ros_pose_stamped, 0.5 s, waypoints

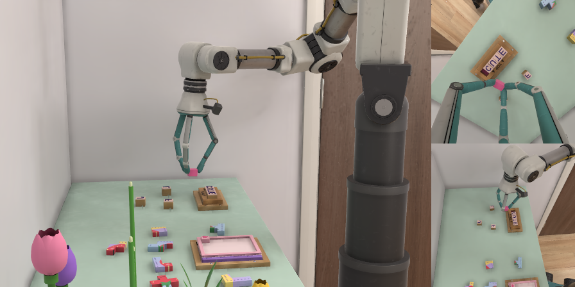R 466 -272 86, 7 4 -100, 86 51 8, 15, tips 0 -26 199, 6 5 199, -6 5 199. Base. Camera 72 1223 466, 21 -96 -20, -98 -21 0
pose: {position: {x: 0.4660, y: -0.2718, z: 0.0862}, orientation: {x: 0.493, y: 0.869, z: 0.035, w: 0.023}}
gripper: {position: 0.0152}
thumb: {thumb_x: 0.0000, thumb_y: -0.0261, thumb_z: 0.1990}
index: {index_x: 0.0060, index_y: 0.0053, index_z: 0.1993}
middle: {middle_x: -0.0059, middle_y: 0.0052, middle_z: 0.1993}
base: {forward: 0.0000, left: 0.0000, turn_left: 0.000}

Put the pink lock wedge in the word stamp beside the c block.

pose: {position: {x: 0.4316, y: -0.3033, z: 0.0608}, orientation: {x: 0.580, y: 0.814, z: 0.036, w: 0.026}}
gripper: {position: 0.0002}
thumb: {thumb_x: 0.0000, thumb_y: -0.0075, thumb_z: 0.1936}
index: {index_x: -0.0026, index_y: -0.0073, index_z: 0.1938}
middle: {middle_x: 0.0027, middle_y: -0.0066, middle_z: 0.1940}
base: {forward: 0.0000, left: -0.0001, turn_left: 0.000}
